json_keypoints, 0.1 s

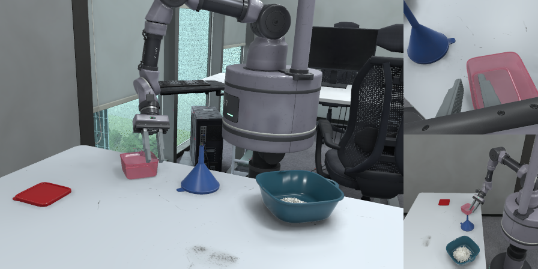R 452 137 788, 2 69 -73, 99 9 11, 30. Camera 645 1230 1213, -29 -91 -30, -96 29 4
{"arm": {"points": [449.6, 54.4, 875.1, 426.9, 134.5, 785.1, 476.6, 139.3, 790.7]}}

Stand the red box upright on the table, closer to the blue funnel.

{"arm": {"points": [449.4, 51.9, 883.4, 426.7, 131.9, 793.4, 476.4, 136.7, 799.0]}}
